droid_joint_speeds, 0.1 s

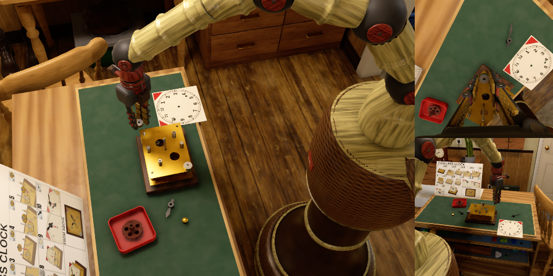R joints 8 39 27 66 0 47 -149, 732 -95 132, 1 0 -100, -63 -78 -1, 23. Torso joints 385. Base. Camera 556 718 1220, -3 -57 -82, -100 1 3

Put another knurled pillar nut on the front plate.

[-0.06, -0.05, 0.06, 0.08, 0.00, -0.10, -0.60, 0.90, 0.000, 0.000, 0.000, 0.00]
